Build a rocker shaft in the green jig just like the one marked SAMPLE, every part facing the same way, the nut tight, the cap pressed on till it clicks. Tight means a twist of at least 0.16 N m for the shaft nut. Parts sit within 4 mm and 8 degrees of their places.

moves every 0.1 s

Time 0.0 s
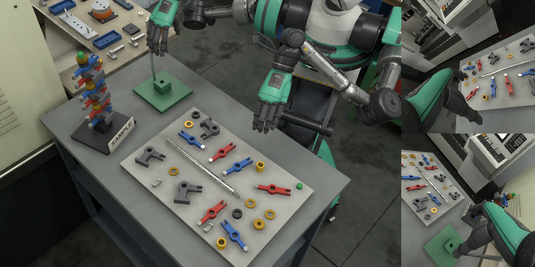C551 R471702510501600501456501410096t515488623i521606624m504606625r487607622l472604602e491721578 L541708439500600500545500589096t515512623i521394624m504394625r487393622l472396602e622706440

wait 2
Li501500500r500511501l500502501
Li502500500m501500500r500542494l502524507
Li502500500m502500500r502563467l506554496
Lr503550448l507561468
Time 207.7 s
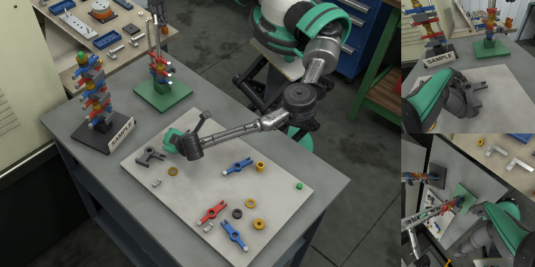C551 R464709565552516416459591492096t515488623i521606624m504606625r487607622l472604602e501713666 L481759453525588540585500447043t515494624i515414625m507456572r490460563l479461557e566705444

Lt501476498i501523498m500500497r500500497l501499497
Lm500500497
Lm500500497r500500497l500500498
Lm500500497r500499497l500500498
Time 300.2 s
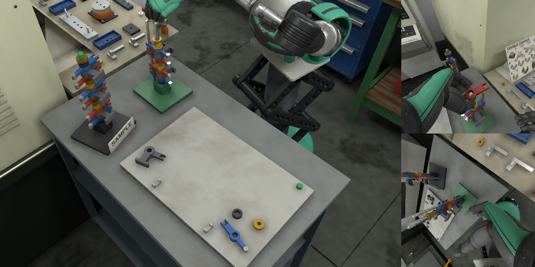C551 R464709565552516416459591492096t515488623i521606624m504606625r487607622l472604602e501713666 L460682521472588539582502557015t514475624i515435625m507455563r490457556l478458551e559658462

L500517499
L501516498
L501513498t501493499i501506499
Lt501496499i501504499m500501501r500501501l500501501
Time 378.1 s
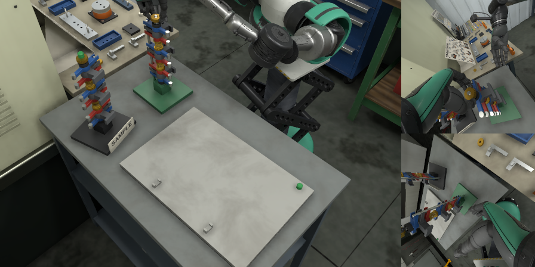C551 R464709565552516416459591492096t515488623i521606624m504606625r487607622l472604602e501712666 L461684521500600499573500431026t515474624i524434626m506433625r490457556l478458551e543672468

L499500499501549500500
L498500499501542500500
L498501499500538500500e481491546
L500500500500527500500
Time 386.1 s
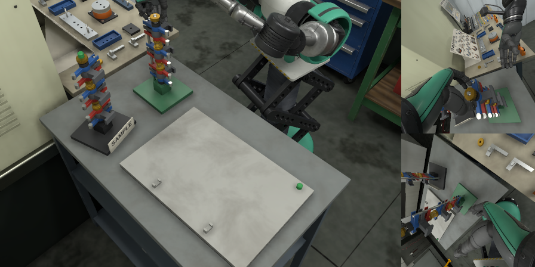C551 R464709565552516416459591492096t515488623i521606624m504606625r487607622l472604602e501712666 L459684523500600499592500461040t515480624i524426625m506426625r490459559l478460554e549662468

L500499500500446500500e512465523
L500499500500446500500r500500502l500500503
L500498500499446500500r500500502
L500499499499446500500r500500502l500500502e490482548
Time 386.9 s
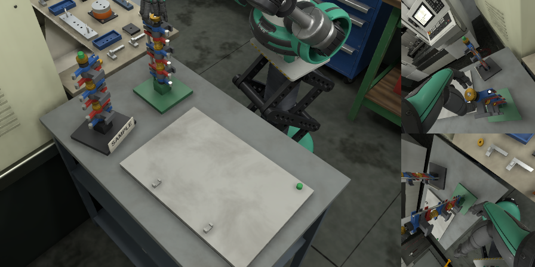C551 R464709565552516416459591492096t515488623i521606624m504606625r487607622l472604602e501712666 L459684522500600500545500589040t515481624i524426625m506425625r490460565l479461559e541651498

L501501500499489499500
L502500500500498499500
hold
Lt500496500i500504500m500503500
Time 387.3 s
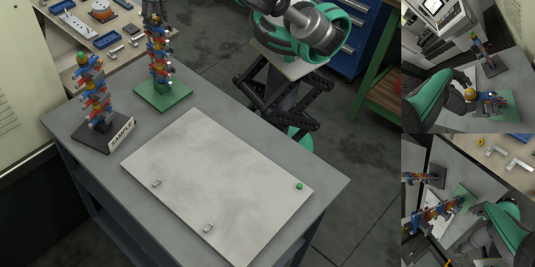C551 R464709565552516416459591492096t515488623i521606624m504606625r487607622l472604602e501712666 L460684522501600499536500593040t515481624i524426625m506425625r490460566l479461559e540653501

Lt500495500i500505500m500504500
Lt500495500i500505500m500504500
Lt500495500i500505500m500504500
Lt500496500i500505500m500504500
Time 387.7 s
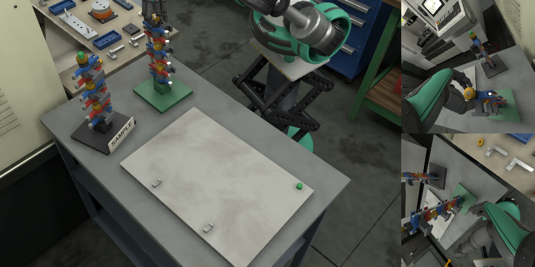C551 R464709565552516416459591492096t515488623i521606624m504606625r487607622l472604602e501712666 L460684522501600499537500593031t515476625i524431625m506430625r490460566l479461559e540653501

Lt500501500i500505500m500505500
Lt500495498i499502499m500501499
Lt501486496i499504498m500504498r500500498l500500498
Lt502477494i499507498m500506497r500500497
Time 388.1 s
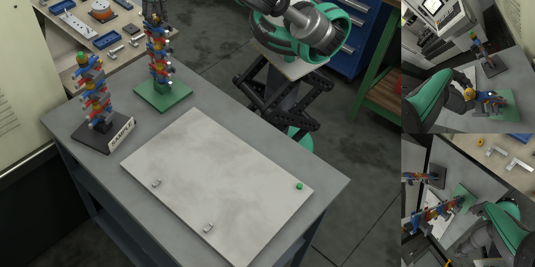C551 R464709565552516416459591492096t515488623i521606624m504606625r487607622l472604602e501712666 L460684522501600499537500593028t515475624i524433625m506431625r490460565l479461559e540653501

L501499501i499509498m500508498l500500497
L502500502500506500500t501481495m499509497r500500497
L502500503500525500500i498510497r500500497l501499498
L503500501501544500500r500500497l501499498
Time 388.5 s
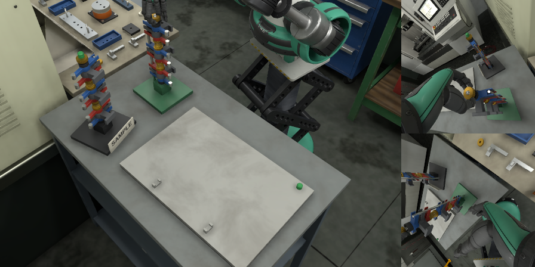C551 R464709565552516416459591492096t515488623i521606624m504606625r487607622l472604602e501712666 L460684523501600499550500587026t516472624i524433625m506431625r490460562l479460556e541652497

L503500499501553500500r500500497l500499498e520501446
L503500499501554500500
L503500499501554500500r500499497l500500498
L502500499501554500500e509524458
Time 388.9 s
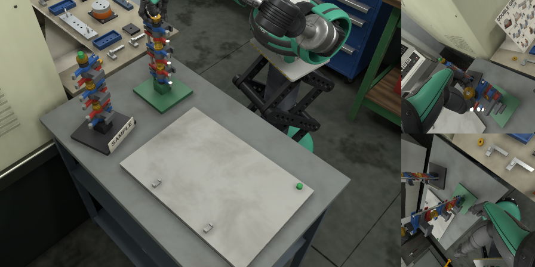C551 R464709565552516416459591492096t515488623i521606624m504606625r487607622l472604602e501712666 L461684523501600499596500529026t516472624i524433625m505431625r490459558l479459553e548656476

L501500498501554500500l500499498
L500500498501554500500
L500500498501554500500r499499499l500499499
L499500498501554500500e482527502
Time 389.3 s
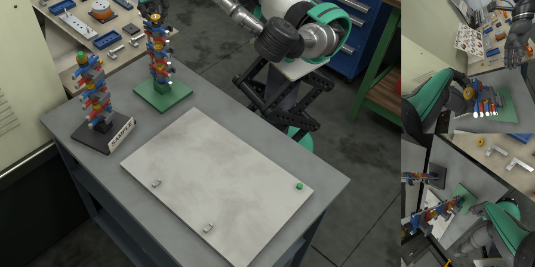C551 R464709565552516416459591492096t515488623i521606624m504606625r487607622l472604602e501712666 L461684522500600499588499453026t516473624i524433625m505431625r490459557l478458552e546668467

L498500498501553500500
L498500498501551500500
L499500499501546500500
L499500500501541500500e477495544
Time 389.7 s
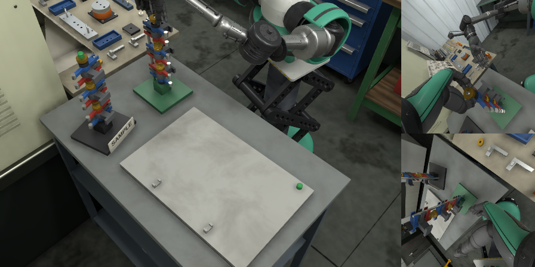C551 R464709565552516416459591492096t515488623i521606624m504606625r487607622l472604602e501712666 L460684521499600500535500407026t516472624i524433625m505431625r490458556l478458551e536674476

L499500500500532500500
L500500500499518500500
Lt500483495m501509497r500499499
hold
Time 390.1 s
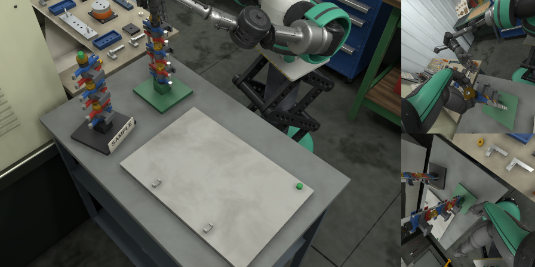C551 R464709565552516416459591492096t515488623i521606624m504606625r487607622l472604602e501712666 L460684522500600501506501400026t515473624i524433625m506431625r490458556l478458551e532672488

hold
hold
hold
L499500504t499485496i499508498m500508498e503496501
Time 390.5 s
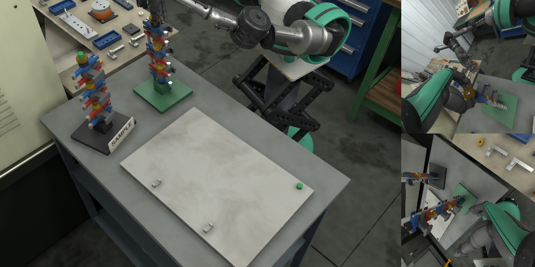C551 R464709565552516416459591492096t515488623i521606624m504606625r487607622l472604602e501712666 L460684521500600500506500400026t515473624i524433625m506431625r490457556l478458551e532672488

L499499505500497500500t500494498i500503499m500503499e504495497
L500499504500485500500t500500499i500499500m500499500e513497475
L499500502501471500500t501500500i500498500m500498500e520499458
L500500501500461500500t500499500i500497500m500497500
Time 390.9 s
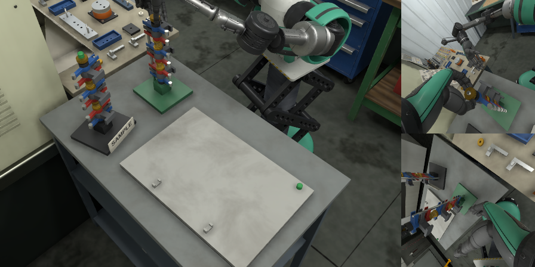C551 R464709565552516416459591492096t515488623i521606624m504606625r487607622l472604602e501712666 L459684522500600500534500406030t515476624i524432625m506430625r490457556l478458551e536670480

L500500500500454500500t501500500i500497500m500497500
L501499501500450501500t501503500i500496500m500495500r500500501
L501498501500447501500t501505500i500496500m500497500r500501502l500500503
L500498501500446501500t500505500r500502506l501502505e523469499
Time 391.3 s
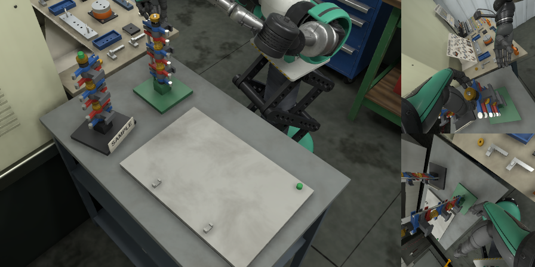C551 R464709565552516416459591492096t515488623i521606624m504606625r487607622l472604602e501712666 L460684523500600499588499452038t516480624i524427625m506426625r490458557l478458553e547664468

L500499500500446501500t500502500i500498500r500501504l500501503
L500499500500447500500r500501506l501502504e512465524
L500499500500447500500t500499500r500501505
L499499500499446500500l501501503
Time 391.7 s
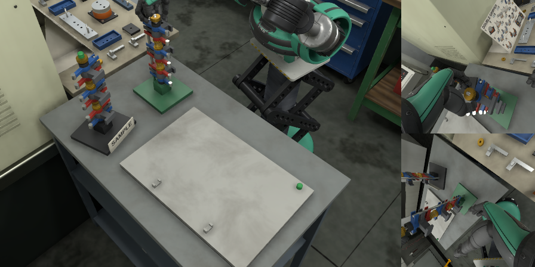C551 R464709565552516416459591492096t515488623i521606624m504606625r487607622l472604602e501712666 L460684522500600500599500517040t515481624i524426625m506426625r490460564l479461557e552650477

L499499500499445500500r500500502l500500502e490482550
L500499500499446500500e481494550
L500498500499446500500l500500501e469514544
L501499500499452499500e465526537
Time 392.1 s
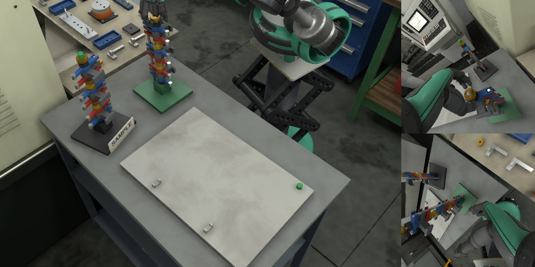C551 R464709565552516416459591492096t515488623i521606624m504606625r487607622l472604602e501712666 L459684522500600500551500586040t515480624i524426625m506426625r490460566l479461559e545648495

L501501500499471499500
hold
hold
L502499500500500499500
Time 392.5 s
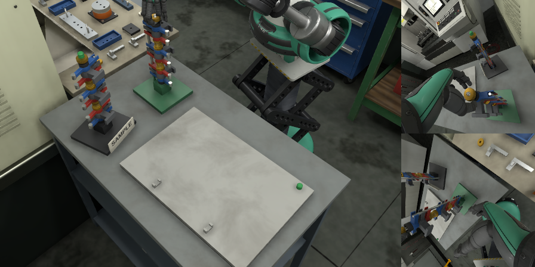C551 R464709565552516416459591492096t515488623i521606624m504606625r487607622l472604602e501712666 L460684522500600499536501593040t516480624i524426625m506426625r490460566l479461560e539653501

L501500500
Lt499496500i500503500m500503500
Lt499495500i500504500m500504500
Lt500496500i500504500
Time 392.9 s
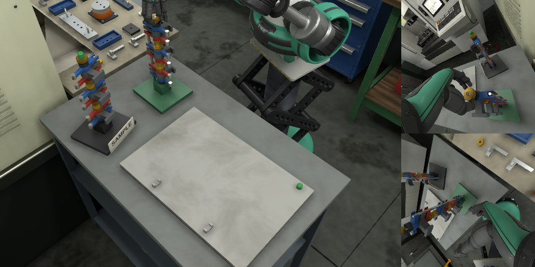C551 R464709565552516416459591492096t515488623i521606624m504606625r487607622l472604602e501712666 L460684522501600499536500593033t515477624i524429625m506429625r490460566l479461560e539653501

Lt500496500i500504500m500504500
Lt500496500i500504500m500504500
Lt500496500i500504500m500504500
Lt500501500i499504500m500499500
Lt501494499i499501500m500502500
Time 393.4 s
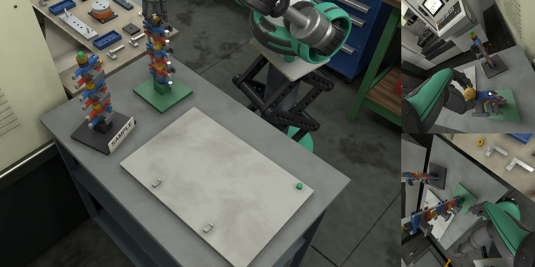C551 R464709565552516416459591492096t515488623i521606624m504606625r487607622l472604602e501712666 L460684522501600499536500593029t515476625i524433625m506431625r490460566l479461560e539653501

Lt501486497i499504499m500505498r500500498l500500498
L501500501t502482495i499505498m500507497r500500497l501500497
L501501502500506500500t501486496
L502501503500526500500t501486496i499507498m499508498r500500497l501499497
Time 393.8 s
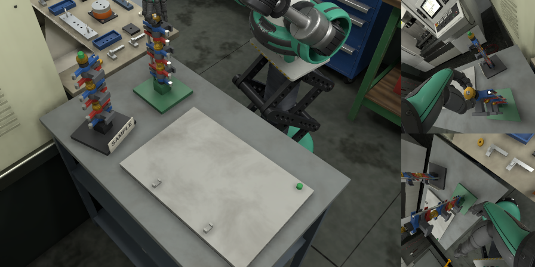C551 R464709565552516416459591492096t515488623i521606624m504606625r487607622l472604602e501712666 L460684523501600499539500592027t515473624i524432625m507431625r490460563l479461557e540653500

L503500502501544500500i499508498r500500497
L503500500501552500500t500485496i499509498m500509498l500500498
L503500499501554500500t500483495i499510498m500510497r500500497l500500498e516511449
L502500499501554500500t500481495i499511498m500510497l500500498
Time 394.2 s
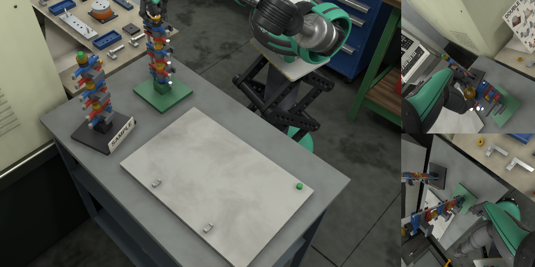C551 R464709564552516416459591492096t515488623i521606624m504606625r487607622l472604602e501712666 L461684523500600499589500546026t516473624i524432625m506432625r490460560l479460554e546654480

L502501499501554500500r500499497l500499498
L501501499501554500500l500499498e503527469
L500501498501554500500
L500501498501553500500r500499499l500499499
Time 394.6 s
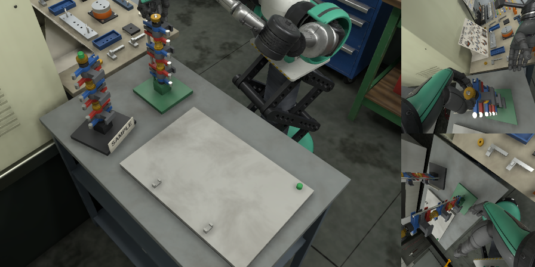C551 R464709565552516416459591492096t515488623i521606624m504606625r487607622l472604602e501712666 L461684522499600499593500462026t515473624i524433625m506432625r490459557l478459552e548665467

L499501497501553500500
L498501498501554499500
L498501499501552499500r499499499
L498501500501546500500
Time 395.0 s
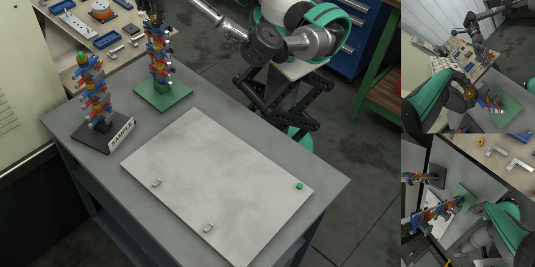C551 R464709565552516416459591492096t515488623i521606624m504606625r487607622l472604602e501712666 L460684522499600500542501409026t515473624i524433625m506432625r490458556l478458551e539675472

L498501500500540500500e479492543
L499501500500532499500
L500500500500518500500
hold
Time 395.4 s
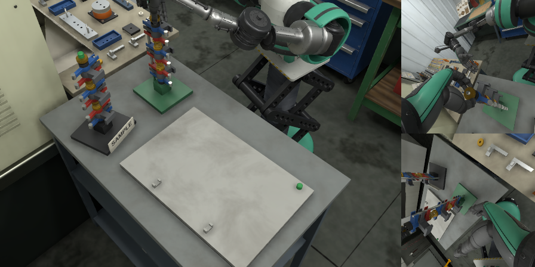C551 R464709565552516416459591492096t515488623i521606624m504606625r487607622l472604602e501712666 L460684522499600501506501400026t515473624i524433626m506432625r490458556l478458551e532672487

hold
L500500502t500483495i499508497m500508497r500499500
L500500505499497500500t500493498i499503499m500504499e502494497
L499500504499484500500t500501500i500499500m500499500r500501500
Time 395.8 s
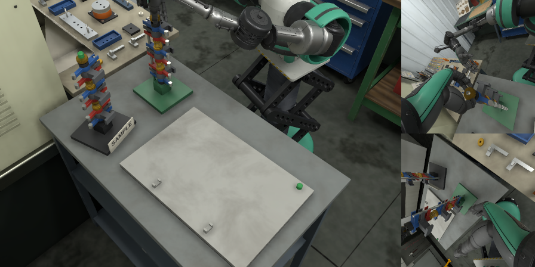C551 R464709565552516416459591492096t515488623i521606624m504606625r487607622l472604602e501712666 L460684522499600500510500401027t515475624i524433625m506432625r490457556l478458551e532671487

L499500502500470500500r500501500
L500500500501460500500t501500500i500497500m500497500
L500500500501453500500t501500500i500497500m500497500e528489463
L500499501500449500500t501503500i500495500m500495500
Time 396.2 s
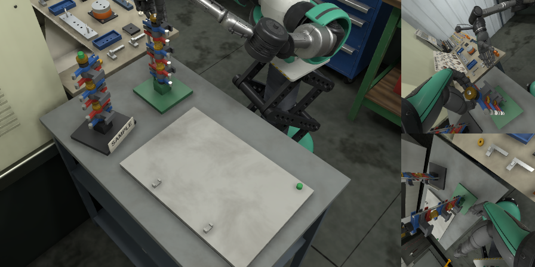C551 R464709564552516416459591492096t515488623i521606624m504606625r487607622l472604602e501712666 L459685522500600499565500424033t515477625i524430625m506429625r490458556l478458551e541670471

L501499501500447500500t500505500i500495500r500502503l500500503
L501498501500446501500r500501506l500501504
L500499500500446501500t500502500r500501505l501503504e517465512
L500499500500446500500l501502504
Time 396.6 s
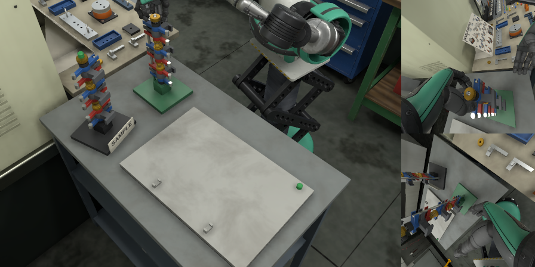C551 R464709565552516416459591492096t515488623i521606624m504606625r487607622l472604602e501712666 L460685523500600500600500490041t515481625i524425625m506426625r490460562l478460556e550658470

L500499500500446500500r500500502l500500503
L500499500499446500500r500500502l500500503e496475542
L499499500499446500500r500500502
L500498500499446499500r500500502
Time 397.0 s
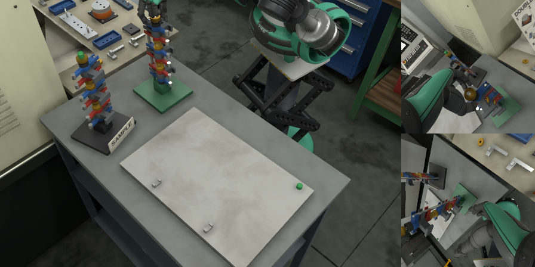C551 R464709565552516416459591492096t515488623i521606624m504606625r487607622l472604602e501712666 L460684522500600500584500555041t515481625i524425625m506426625r490460564l478461559e549648485

L500499500499446499500r500500502e471512548
L501499500498454499500e470521540
L501501501499474499500
hold
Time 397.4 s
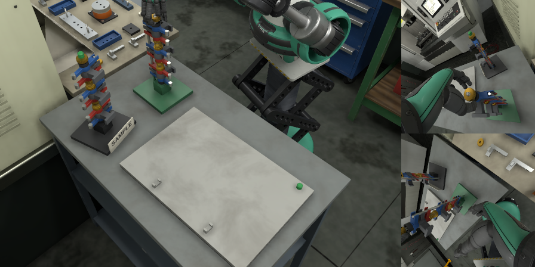C551 R464709565552516416459591492096t515488623i521606624m504606625r487607622l472604602e501712666 L459684522500600499537500593041t515481625i524425625m506426625r490460566l478461559e540653500

hold
hold
hold
Lt500495500i500504500m500504500
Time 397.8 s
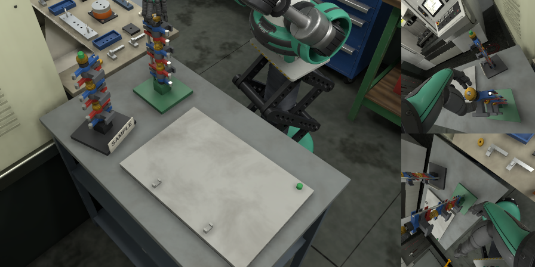C551 R464709565552516416459591492096t515488623i521606624m504606625r487607622l472604602e501712666 L460684522501600499537500593040t515481625i524425625m506426625r490460566l478461559e540653501

L500500500500499500500t500494500i500505500m500505500
Li500505500m500505500
L501500500500500500500t500495500i500505500m500505500
Lt500495500i500505500m500505500
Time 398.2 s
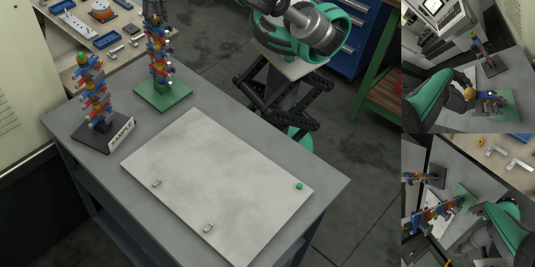C551 R464709565552516416459591492096t515488623i521606624m504606625r487607622l472604602e501712666 L460684522501600499536500593029t515476625i524432625m506432626r490460566l478461559e540653501

Lt499500500i500505500m501500500
Lt500494498i499502499m500502499
Lt501486496i499505498m500506497r500499498l501500498
Lt502480495i499507498m499509497r500500497
L501500502t501482495r500500497l501500497
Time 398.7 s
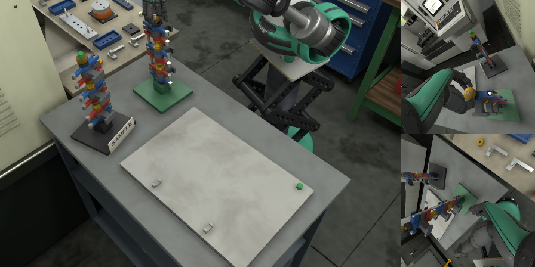C551 R464709565552516416459591492096t515488623i521606624m504606625r487607622l472604602e501712666 L460684522501600499536500593026t515474624i524433625m506432625r490460564l479461557e540653501

L502500503500508500500i499508498r500500497
L503500503500528500500m500509497r500500497l501500498
L504500502501545500500t501483495i498509497m500510496r500500497l500500498
L504500501501553500500t501482495i498510497m500511496r500500497l500500498e520502446
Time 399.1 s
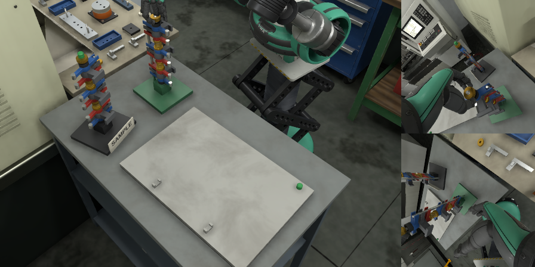C551 R464709565552516416459591492096t515488623i521606624m504606625r487607622l472604602e501712666 L460685523501600499573500569026t516472624i524432625m506432625r490460560l479461555e544652490

L504500500501554500500l500500498e518509449
L504500499501554500500r500499497l500499498e513518453
L503500499501554500500e508525459
L502500498501554500500
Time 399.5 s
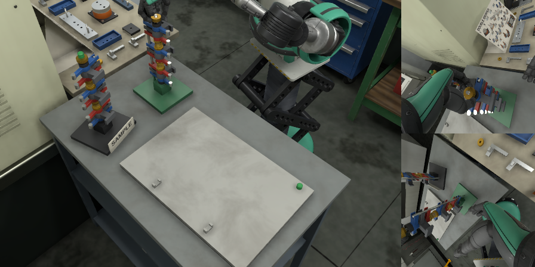C551 R464709565552516416459591492096t515488623i521606624m504606625r487607622l472604602e501712666 L461684523500600499600500499025t516472624i524432625m505432625r490459557l479460552e549658472

L501500498501554500500r500499499l500499499
L500500498501554500500
L499500498501554500500
L499500498501554500500t500482495r499499499l500499499e476520516
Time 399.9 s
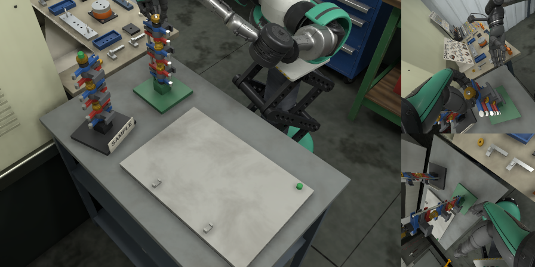C551 R464709565552516416459591492096t515488623i521606624m504606625r487607622l472604602e501712666 L461684522500600500570500429026t516473624i524432625m505432625r490458557l478459551e544671467

L498500498501552500500
L498500499501546501500
L498500499500540501500
L499500499500530500500e483489543
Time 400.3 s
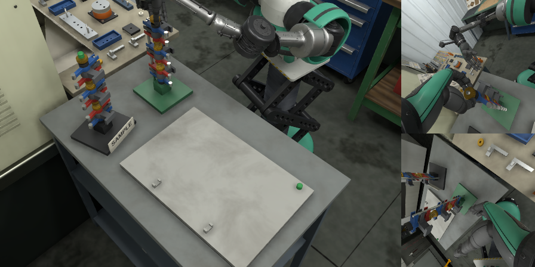C551 R464709565552516416459591492096t515488623i521606624m504606625r487607622l472604602e501712666 L460685521499600501515501401026t516473624i524433625m505432625r490458556l478458551e534674480

L500499500500516500500
hold
hold
L501500500499500500500t499482495r500499500
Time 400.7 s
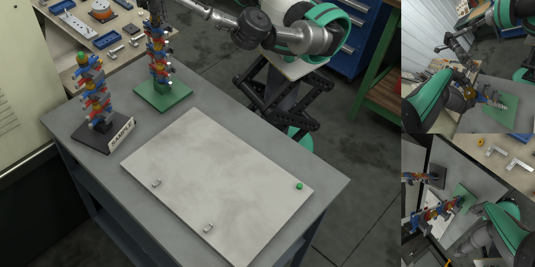C551 R464709565552516416459591492096t515488623i521606624m504606625r487607622l472604602e501712666 L460684521499600501506501400026t516473624i524433625m505432625r490458556l478458551e532672487

hold
Lt499483495i499509498m501509497
L500499502t500492498i499504499m500504499
L500499505t501500500i500499500m499500500r500501500
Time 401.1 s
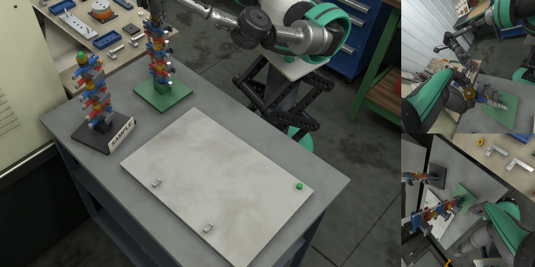C551 R464709565552516416459591492096t515488623i521606624m504606625r487607622l472604602e501712666 L460684522499600500506500400027t515474624i524433625m506432625r490457556l478458551e532672487

L499499505500489500500t501501500m499499500e507497485
L499499503500473500500t501501500i500498500m500498500e518497463
L501500500500462500500t500500499i500497500m500497500
L501500500501455500500t500502500i500496500m500496500
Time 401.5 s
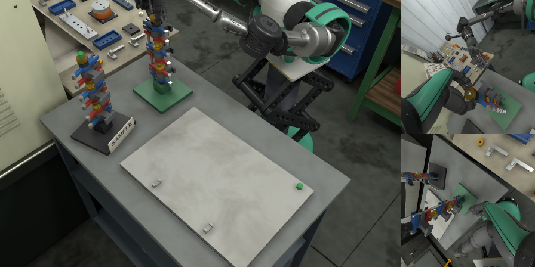C551 R464709565552516416459591492096t515488623i521606624m504606625r487607622l472604602e501712666 L460684523500600499545499411032t516477624i524430625m505430625r490458556l478458551e538671476

L501499501501450501500t500504500i500496500m501496500r500501504l500502504
L500499501500447501500i500497500r500501503l500501503
L500499500500446500500r500501507l501502506
L500499500500446500500l501500503e517467509
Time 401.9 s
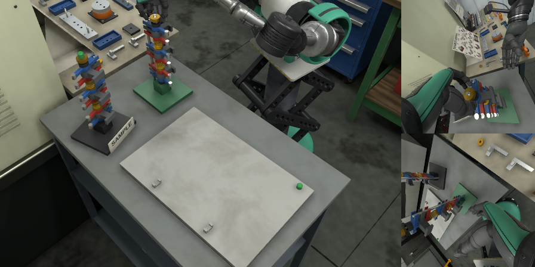C551 R464709565552516416459591492096t515488623i521606624m504606625r487607622l472604602e501712666 L460685523500600499594500466039t515481624i524426625m506426625r490459562l478460556e548663468

L500499500500446500500l500500503
L500499500499446500500r500500502l500500502
L500499500499446500500r500500502e498473540
L499499500499446500500r500500502
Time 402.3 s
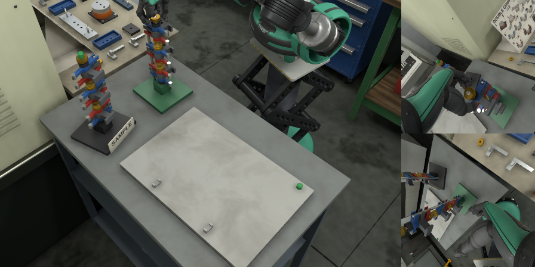C551 R464709565552516416459591492096t515488623i521606624m504606625r487607622l472604602e501712666 L460685522500600500591500541040t515481624i524426625m506426625r490460565l478460558e551650479

L499499500499446500500l501500501
L500499500499446500500e474506547
L501499500499450500500e468519542
L501500500499468499500l500501501
